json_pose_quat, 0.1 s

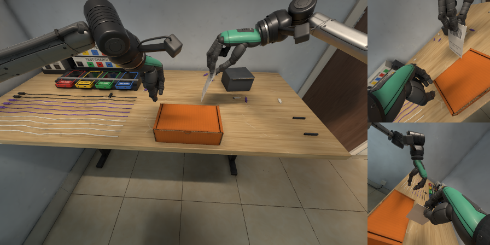R 613 -91 1003, 3 42 -91, 14 90 42, 0, tips 15 40 123, 23 51 125, 6 52 124, -10 43 56, -22 42 51. L 564 83 950, 2 -1 -100, -98 20 -3, 19, tips 15 -30 124, 21 -64 125, 4 -64 125, -13 -64 122, -28 -67 109. Base. Head 0 31. Camera 195 0 1197, 71 0 -71, 0 -100 0
{"right": {"position": [0.613, -0.091, 1.003], "rotation": [0.001, 0.070, 0.974, 0.217], "gripper": 0.000, "thumb": [0.015, 0.040, 0.123], "index": [0.023, 0.051, 0.125], "middle": [0.006, 0.052, 0.124], "ring": [-0.010, 0.043, 0.056], "little": [-0.022, 0.042, 0.051]}, "left": {"position": [0.564, 0.083, 0.950], "rotation": [0.005, -0.631, 0.776, -0.013], "gripper": 0.019, "thumb": [0.015, -0.030, 0.124], "index": [0.021, -0.064, 0.125], "middle": [0.004, -0.064, 0.125], "ring": [-0.013, -0.064, 0.122], "little": [-0.028, -0.067, 0.109]}, "base": [0.000, 0.000, 0.000], "head": [0.002, 0.542]}

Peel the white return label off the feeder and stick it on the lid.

{"right": {"position": [0.586, -0.062, 0.998], "rotation": [-0.012, 0.013, 0.942, 0.334], "thumb": [0.016, 0.049, 0.120], "index": [0.022, 0.045, 0.122], "middle": [0.006, 0.049, 0.123]}, "left": {"index": [0.021, -0.064, 0.126], "middle": [0.004, -0.064, 0.126], "ring": [-0.013, -0.065, 0.122]}}
